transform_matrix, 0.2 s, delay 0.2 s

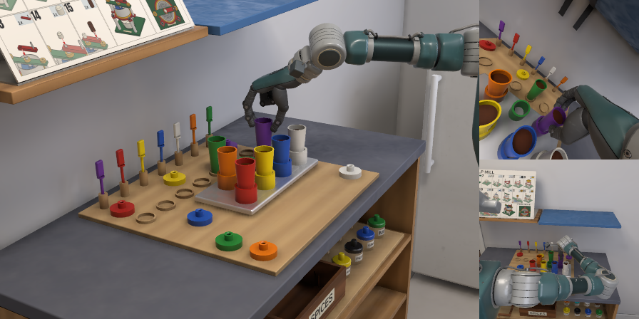R 620 -274 115, 16 1 -99, 98 6 16, 32, tips 15 22 124, 24 70 125, 7 70 125, -10 42 56, -22 42 51. Base. Camera -54 961 613, 47 -79 -38, -86 -50 -2
matrix: -0.059 0.985 0.163 0.620 0.998 0.059 0.006 -0.274 -0.004 0.163 -0.987 0.115; gripper: 0.032; thumb: 0.015 0.022 0.124; index: 0.024 0.070 0.125; middle: 0.007 0.070 0.125; ring: -0.010 0.042 0.056; little: -0.022 0.042 0.051
base: 0.000 0.000 0.000

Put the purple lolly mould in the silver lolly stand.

matrix: -0.059 0.985 0.163 0.620 0.998 0.059 0.007 -0.273 -0.003 0.163 -0.987 0.098; gripper: 0.034; thumb: 0.015 0.021 0.124; index: 0.024 0.071 0.125; middle: 0.007 0.071 0.125; ring: -0.010 0.041 0.056
